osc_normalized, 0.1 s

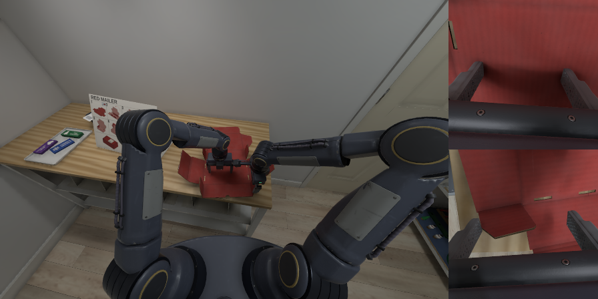R 401 -134 67, 17 0 -99, 99 3 17, 110. L 479 19 15, 1 0 -100, -1 -100 0, 100. Base. Head 0 49. Camera 48 -1 668, 66 0 -75, 0 -100 0

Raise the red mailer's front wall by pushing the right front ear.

[0.006, 0.005, 0.007, 0.000, 0.000, 0.000, -1.00, 0.000, 0.000, 0.000, 0.000, 0.000, 0.000, -0.82, 0.000, 0.000, 0.000, 0.000, 0.000]
